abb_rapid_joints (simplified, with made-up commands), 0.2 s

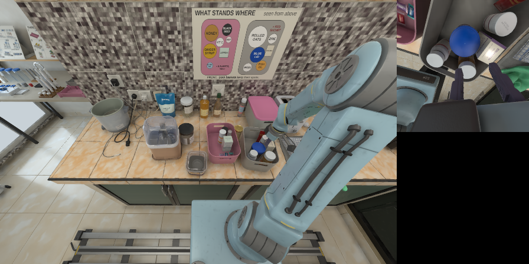R joints 31 17 6 126 -10 41 -70, 410 -159 1030, 4 2 -100, 57 -82 0, 45. Torso joints 573. Base. Head 0 49. Camera 18 184 1558, 66 0 -75, 0 -100 0
MoveAbsJ [30.9,17.4,6.4,126.3,-10.2,40.8,-70.2], v10, fine, tool0;
g_MoveTo 44.6;
Set_torso [572.5];
Set_base [0.0,0.0,0.0];
Set_head [0.0,48.7];

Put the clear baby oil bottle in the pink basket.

MoveAbsJ [29.0,21.0,8.0,116.8,-9.0,45.8,-69.3], v400, fine, tool0;
Set_base [-0.1,0.0,0.0];
